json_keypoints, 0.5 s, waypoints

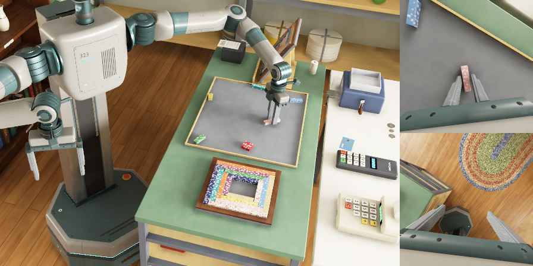R 491 -360 271, -1 0 -100, -47 -88 0, 128. L 507 644 25, 0 0 -100, 95 -30 0, 29. Base. Camera 1557 -725 1341, -57 51 -64, 64 77 4
{"right": {"points": [491.8, -360.0, 391.2, 525.6, -294.7, 270.9, 456.6, -425.7, 271.5]}, "left": {"points": [507.1, 644.0, 145.0, 530.7, 636.3, 25.0, 483.5, 651.3, 25.0]}, "base": [0.0, 0.0, 0.000]}

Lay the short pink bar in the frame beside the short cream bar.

{"right": {"points": [492.2, -360.0, 391.1, 525.9, -294.6, 270.9, 456.9, -425.5, 271.4]}, "left": {"points": [507.7, 644.5, 156.9, 517.3, 641.1, 36.9, 497.8, 647.3, 36.9]}}
